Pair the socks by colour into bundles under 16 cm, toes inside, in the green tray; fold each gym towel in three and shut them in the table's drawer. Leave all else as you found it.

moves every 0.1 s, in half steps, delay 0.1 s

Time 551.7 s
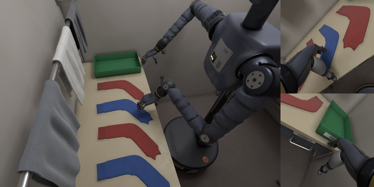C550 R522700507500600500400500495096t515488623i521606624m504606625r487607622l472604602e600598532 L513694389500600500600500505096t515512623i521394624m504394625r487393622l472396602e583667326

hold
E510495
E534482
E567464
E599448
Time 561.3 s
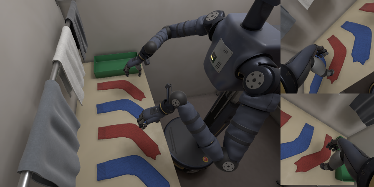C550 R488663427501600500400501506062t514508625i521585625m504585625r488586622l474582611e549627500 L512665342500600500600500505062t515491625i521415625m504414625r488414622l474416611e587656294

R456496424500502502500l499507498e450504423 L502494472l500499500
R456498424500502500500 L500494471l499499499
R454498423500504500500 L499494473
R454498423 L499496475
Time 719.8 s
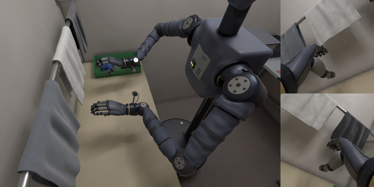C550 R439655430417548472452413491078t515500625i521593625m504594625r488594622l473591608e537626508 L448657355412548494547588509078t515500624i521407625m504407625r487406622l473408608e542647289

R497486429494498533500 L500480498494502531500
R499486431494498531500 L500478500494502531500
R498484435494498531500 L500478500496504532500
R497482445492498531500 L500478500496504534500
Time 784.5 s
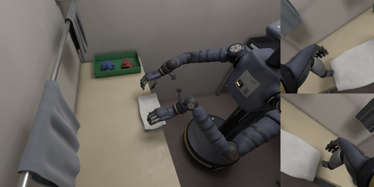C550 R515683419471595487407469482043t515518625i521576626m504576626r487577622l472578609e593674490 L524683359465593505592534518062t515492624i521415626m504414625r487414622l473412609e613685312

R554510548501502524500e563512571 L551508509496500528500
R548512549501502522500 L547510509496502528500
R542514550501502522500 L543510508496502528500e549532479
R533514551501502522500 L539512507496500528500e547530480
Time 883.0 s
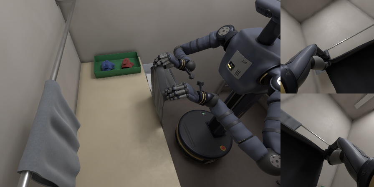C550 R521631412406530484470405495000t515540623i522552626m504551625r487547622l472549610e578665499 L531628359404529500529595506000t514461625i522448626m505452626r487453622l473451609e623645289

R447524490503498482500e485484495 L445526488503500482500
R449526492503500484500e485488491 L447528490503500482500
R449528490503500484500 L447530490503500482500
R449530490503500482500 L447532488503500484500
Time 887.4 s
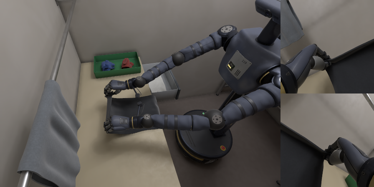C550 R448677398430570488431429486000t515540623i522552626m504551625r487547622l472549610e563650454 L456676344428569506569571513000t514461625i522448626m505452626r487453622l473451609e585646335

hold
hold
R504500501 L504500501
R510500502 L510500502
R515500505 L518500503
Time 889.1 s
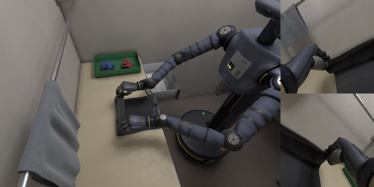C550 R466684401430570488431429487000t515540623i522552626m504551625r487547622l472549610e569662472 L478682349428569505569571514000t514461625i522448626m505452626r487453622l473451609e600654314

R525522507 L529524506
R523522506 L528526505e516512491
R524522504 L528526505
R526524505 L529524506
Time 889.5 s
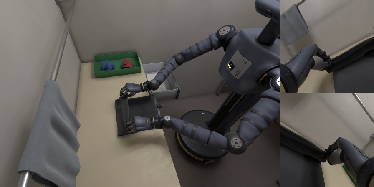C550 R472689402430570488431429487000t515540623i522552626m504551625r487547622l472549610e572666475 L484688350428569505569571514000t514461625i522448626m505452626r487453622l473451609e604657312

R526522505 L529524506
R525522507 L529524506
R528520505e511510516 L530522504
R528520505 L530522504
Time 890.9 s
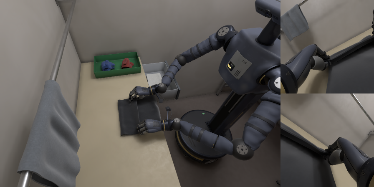C550 R486699405430570488431429486000t516540623i522552626m504551625r487547622l472549610e579674482 L499699353428569505569571514000t514461625i522448626m505452626r487453622l473451609e614665308

R500500508 L501500506
R502500511 L500500508
R500500508 L500502508
R499502506
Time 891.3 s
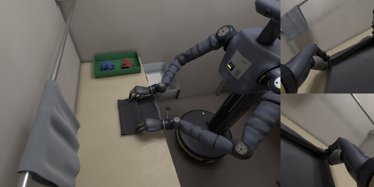C550 R486699407430570488431429486000t516540623i522552626m504551625r487547622l472549610e580674483 L499700354428569505569571514000t514461625i522448626m505452626r487453622l473451609e614665309

L500500500
hold
hold
Rt504530485i496478490m500491495r500501500l500501500 Lt505464482i497520491m500510494r500499500l499499500
Rt502517493i498490495m500499498r500507500l499507501 Lt503479491i498508496m499501497r500493500l499494500
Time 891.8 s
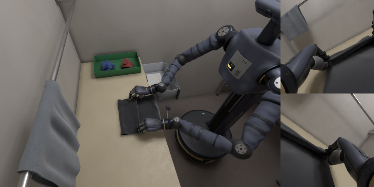C550 R485700407430570488431429486000t516540623i522552626m504551625r487547622l472549610e580674484 L499700355428569505569571514000t514461625i522448626m505452626r487453622l473451609e614666309

Rt500499500i499506500m500508500r500510500l499513500 Lt501499498i499493500m500490499r500490500l499486501
Rt499491501i499511500m501512500r500513500l500514500 Lt501508499i499488500m501490498r500488500l501489500
Rt499488502i498512500m501511501r500508500l501508499 Lt501511500i500489499m501488499l501491500
R502498500i499507498m501507500r500507500l501505499 Li500494499r500493500l501495500
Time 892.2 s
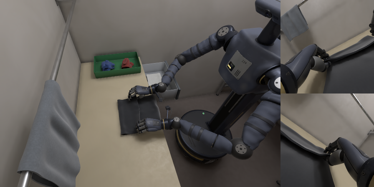C550 R485700407430571488431429486010t515536624i522560626m504560625r487559622l472562610e580674484 L499700354428569505569571514009t515464624i521439626m504442624r487441622l472439609e614666309

Rt500497500i500501499m500502500 Lt500503500i500499499m500496501l500496500
Rl500502500 Li500501500
Rm500499500 Lt500499500
Ri500499500m500499500
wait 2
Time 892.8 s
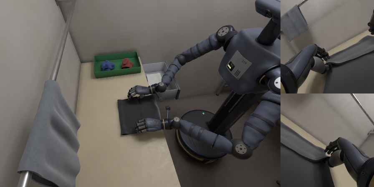C550 R486700407430571488431429486018t515530624i521563625m504563625r487564622l472566609e580674484 L499700355428569505569571513018t515469624i521436625m504436625r487436622l473434609e614666309

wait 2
L502500500
R504500501 L504498501
R508498501 L508498501
R514496503 L514498503
R518496503 L518496503
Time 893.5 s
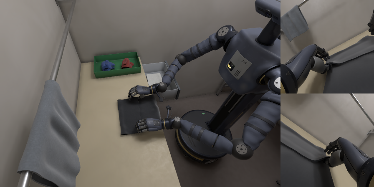C550 R487699407430571488431429486018t515530624i521563625m504563625r487564622l472566609e580674484 L500700355428569505569571513018t515469624i521436625m504436625r487436622l473434609e614666308

R521496506 L522494504
R521494506e505498515 L523496506
R524496504e505498515 L524496504
R522496504 L522496504
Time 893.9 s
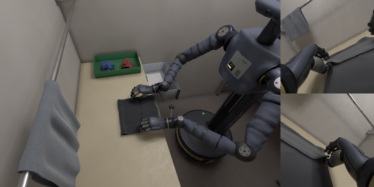C550 R491698408430570488431429486018t515530624i521563625m504563625r487564622l472566609e582675487 L505698356428569505569571514018t515469624i521436625m504436625r487436622l473434609e617666307

R520498504 L519496506
R516496501 L516496503
R510498502 L510498502
R504498501 L506500501
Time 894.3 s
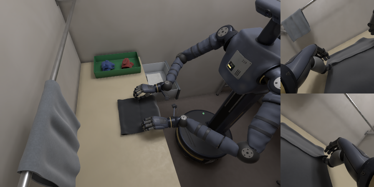C550 R496698409430570488431429486018t515530624i521563625m504563625r487564622l472566609e583675490 L509698357428569505569571514018t515469624i521436625m504436625r487436622l473434609e619666305

R502500500
hold
hold
R504496501 L504496501
R510492502 L508492501
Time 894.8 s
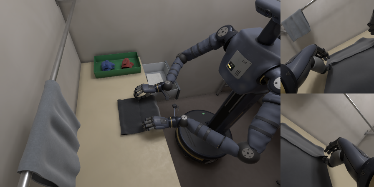C550 R496698409430571488431429486018t515530624i521563625m504563625r487564622l472566609e584675490 L509698357428569505569571513018t515469624i521436625m504436625r487436622l473434609e620666305

R520488504500500502500 L516488503498498502500e502492490
R529484508 L524482504
R539480509497500504500 L531480506498498502500
R541482508 L533482506497498504500
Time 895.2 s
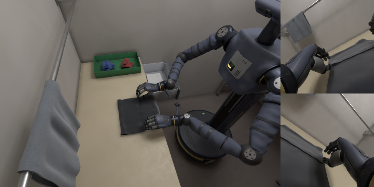C550 R501694410429570488432428487018t515530624i521563625m504563625r487564622l472566609e585676493 L513694357427569504569572513018t515469624i521436625m504436625r487436622l473434609e621665303

R526490505500498502500 L522490502
hold
hold
hold
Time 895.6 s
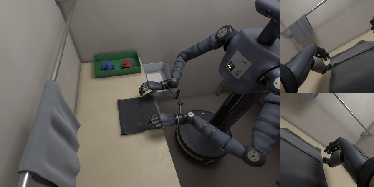C550 R506693411428569487433427487018t515530624i521563625m504563625r487564622l472566609e588676496 L517693358426568502567573513018t515469624i521436625m504436625r487436622l473434609e623665301

R522496504500500502500t500495500i500505500m500505500r500505500l500505500e504498511 L519496506498498502500t500505500i500495500m500495500r500495500l500495500
R543490510t500487500i500513500m500513500r500513500l500513500e514500521 L537490509t500514500i500487500m500487500r500487500l500488500
R551492512497500504500t500479500i500521500m500521500r500520500l499520500e522506523 L545492509497498504500t500521500i500480500m500482500r500480500l499480500
R549496509497500506500t500475500i500524500m500524500r500518501l499523498e525508521 L545498509497496506500t500525500i500476500m500479500r501482501l499477498
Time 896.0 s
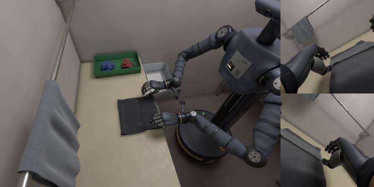C550 R511691412428568486434426487036t515522624i521572625m504572625r487573622l472575609e589676498 L522691359426567501566574513036t515478624i521427625m504427625r487427622l472425610e625665300

R549504509499500506500t500481500i500518500m500518500r500516500l501516497e527510519 L545504509497496506500t500519500i500482500m500482500r500482500l500483497
R547510509499498506500r500511499e527510517 L547508511497498507500
R547516509499498508500r500507499l501502499e529510518 L549514511497498507500
R545518509497500507500e530510514 L545518509497498507500t500501500
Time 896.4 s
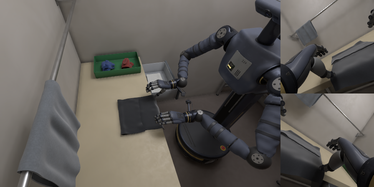C550 R522692414425564485437423487079t515500624i521594626m504594625r487593622l473593608e595678503 L533692361422563497562577512079t515501624i521406626m504406625r487406622l472404607e630668300

R539526507497500507500e529512510 L537526507497498507500
R529536506498498510500 L529538506497498507500
R514544503 L516544503497498506500
R502548500499500504500 L504546503499500504500
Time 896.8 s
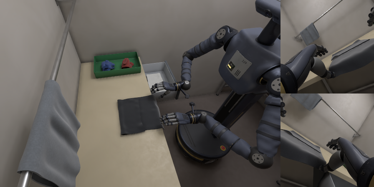C550 R530699416421558483443419489080t515499624i521594626m504594625r487595621l473594607e601681505 L540699362419558495558581511080t515501624i521406626m504406625r487405622l472404607e635672301

R498546500 L498544502
R498538500 L498540500500500502500e496508511
R498526500 L498528500
R498516500500500500500 L498514500
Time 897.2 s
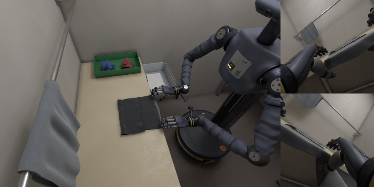C550 R530708416420557483444418489080t515499624i521594626m504594625r487595621l473594607e604683503 L540708363418557494556582511080t515501624i521406626m504406625r487405622l472404607e636675304

R500508500 L500506500
L500502500
hold
hold
R502500500 L502502500500500502500
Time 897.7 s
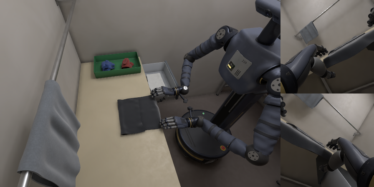C550 R530709416420557483444418489080t515499624i521594626m504594625r487595621l473594607e604684503 L540709362418557494556582511080t515501624i521406626m504406625r487405622l472404607e636675305

R504500501502502500500 L506504501499500506500
R508502501504504501500 L510508502498502512500
R514504501504506503500 L514512503499502518500
R516504501504508503500 L516514501498502522500
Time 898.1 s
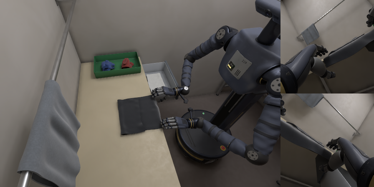C550 R531710416419557485444418489080t515499624i521594626m504594625r487595621l473594607e605684502 L541711363414551494550586509080t515501624i521406626m504406625r487405622l472404607e636676306

R518504503504508501500e506508491 L518516501496504524500
R518506501506508501500e506508491 L518518503495504526500
R518506501506508503500e508510489 L518518503497502526500
R516506501506508503500 L518516503498502522500
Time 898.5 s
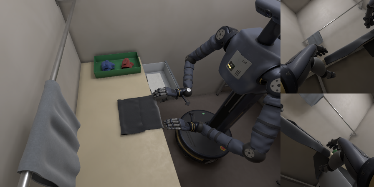C550 R535711417418556492445417489080t515499624i521594626m504594625r487595621l473594607e607686500 L545714363406534495533594506080t515501624i521406626m504406625r487405622l472404607e637680309

R514504503504506501500 L515514505498504520500
R510502502502504500500 L510508502497502514500
R506502499502504502500 L504506501499500508500
L502504500
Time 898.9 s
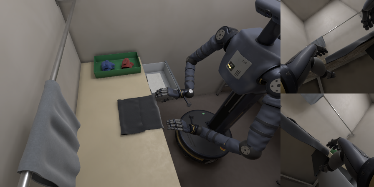C550 R537712417417555497445417489080t515499624i521594626m504594625r487595621l473594607e608688499 L547715364402521497521598504080t515501624i521406626m504406625r487405622l472404607e637683314

hold
hold
hold
Lt502485500i500495500m500487499r500490499l500491496
Lt504469500i501485496m500485498r499485497l499494497
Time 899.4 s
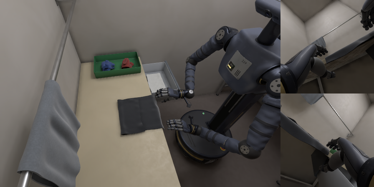C550 R538712417416555498446417490080t515499624i521594626m504594625r487595621l473594607e609688498 L548716364402520496520598504080t515500624i521405626m504405625r487405622l472404607e637683314

Lt503471500i502485496m500484498r499485496l498495498
Lt503471496i502485495m500485496r499485495l497496497
Lt504473493i501486493m500485495r499486494l498495497
Lt504475492i501489494m500488496r499488495l498492495
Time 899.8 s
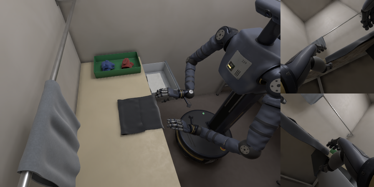C550 R538712417416555498446417490080t515499624i521594626m504594625r487595621l473594607e609688498 L548716364402520496520598504064t519463623i523385620m504383622r486384617l470397603e637683314

Lm500492498r499492496l497490493
Li501494497m500495499r499494497
Li500494496m500495499r499495498
Li500494496m500495499r500496498l499496496
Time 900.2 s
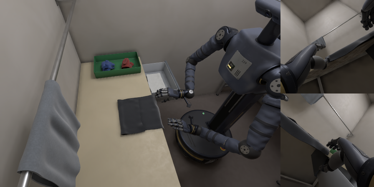C550 R538712417416555498446417490080t515499624i521594626m504594625r487595621l473594607e609688498 L548716364402520496520598504054t523443616i524377616m504372619r485372612l467387597e637683314

Li500493495m500495498l499496496
Lt499499500m500495498r500499499
Rt502509500i499499501m500508500r500506500l499506497 Lt495500500l499496497
Rt503524500i501515496m500515498r499514497 Lt494501501
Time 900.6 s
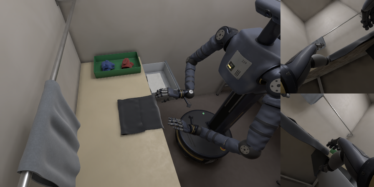C550 R538712417416555498446417490080t515499624i521594626m504595625r487595621l473595607e609688498 L548716364402520496520598504060t522443616i524370611m504365616r485369610l466385594e637683314

Rt502524502m500516498r499515496l498505498 Lt495503502l500499499
Rt503530497i502515495m500515496r499515495l498505498
Rt504529495i502514494m500515495r499514495l498505498 Lt498504502
Rt504529492i501514493m500513496r499511496l499505497 Lt499503502
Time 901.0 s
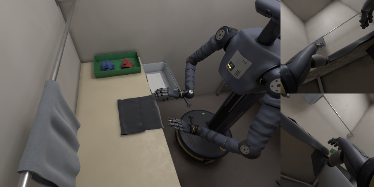C550 R538712417416555498446417490066t519532624i523611621m504615622r486614617l471600605e609688498 L548716364402520496520598504064t516445618i524370611m504364616r485369610l466383592e637683314

Rt503520493i501514492m500509497r499508497l499505497
Ri501510494m500506499r499506497l498507496
Rt501505498i501506496m500505499r499506498l497508495 Lt500501500
Ri500503498m500505499r500505498l498506496 Lt501500500
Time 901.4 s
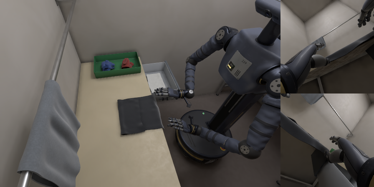C550 R538712417416555498446417490057t522556616i524628612m504628619r485626612l469608600e609688498 L548716364402520496520598504066t515448620i524370611m504364616r485369610l466383593e637683314

Rm500505498r500504498l498505496 Lt501499499
Rt498500499m500505498l498505496 Lt501498499
Rt495499501m500504498 Lt500498499
Rl499503497 Lt500498499
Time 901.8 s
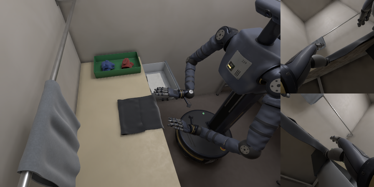C550 R538712417416555498446417490060t521558616i524630610m504635616r485631610l466615595e609688498 L548716364402520496520598504065t516447619i524370611m504364616r485369610l466383593e637683314

R500502502t496498502 L498502500
R500506502t497496502l500502498 L498504500t500499499
R498512500502502500500t498496502 L496510499500500502500t501499499
R496516499504504501500 L494516499499500504500
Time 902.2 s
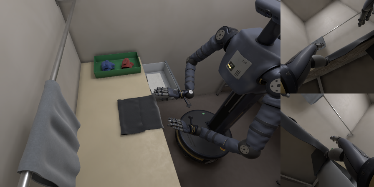C550 R537713418416555498446417490064t516554619i524630610m504636616r485631610l466615594e609688498 L547717364402520496520598504063t516445618i524370611m504364616r485369610l466383593e637683315

R494518499504506501500 L490518498499500504500
R490518498504506501500 L486516497
R488514498504506499500t500501500 L480512496500500502500
R484506497t501502499 L477506494t500501501
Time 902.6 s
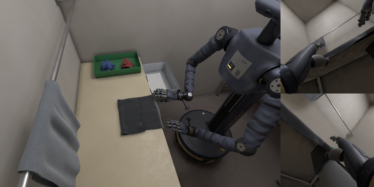C550 R536717417416554504446417489066t516552620i524630610m504636616r485631610l466616593e609690495 L545720363402518496518598503063t517445617i524370611m504364616r485369610l466383593e635685318

R482502497 L476500496
R484502497t500501499 L476500496t499502502
R484502497t500501499 L476500496500500500500t498502502
R482500497 L476500496t499502501
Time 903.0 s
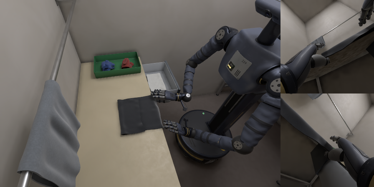C550 R532718417416555505445417489064t516554618i524630610m504636616r485631610l466616593e608690492 L539721362402517496517598503065t516446619i524370611m504364616r485369610l466383593e632685320

R482500497t501501499 L476500496t499502501
R482502497 L476500496
R484500497 L480496496t499500500
R486498497t499500500 L486492497
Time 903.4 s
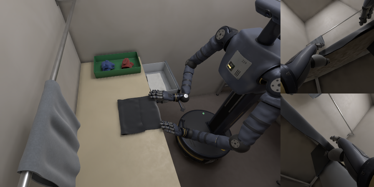C550 R528718416417555505445417489063t517555617i524630610m504636616r485631610l466616593e606690491 L534721361402517496517599503067t515449621i524370611m504364616r485369610l466383593e629685322

R492494499t499500501 L496486499
R498490500t499499501 L506480501500500498500t501500500
R500488500t499498501 L516484501501500496500
R502488500t499498501 L520490504501500496500
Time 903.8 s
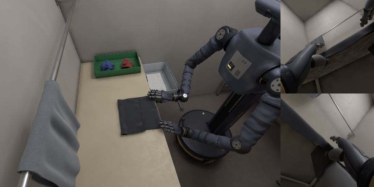C550 R527716416417555505445417489063t516555618i524630610m504636616r485631610l466616593e605689490 L534717361402518496518598504066t515448620i524370611m504364616r485369610l466383593e629684320

R502484500500500502500t500499501e493494505 L516488503501500494500
R500482500 L508482501502500490500t500499499
R500482500500500502500t501500500 L504478501502500488500
R500486500t499493502 L502476500502500490500
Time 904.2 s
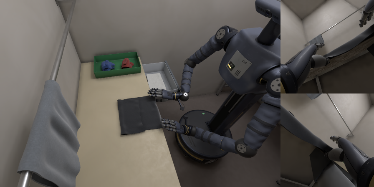C550 R527713416416554505446417489065t516553620i524630610m504636616r485631610l466616593e604688491 L537714362403524496524597505066t515448620i524370611m504364616r485369610l466383593e632682316

R500488500 L500476500501500492500t501500500e500486478
R500490500500500502500t500501500 L500480500t501499499
R500494502t501505498 L500486500501502496500t501498499
R500496500t501506498 L500492500t500498499
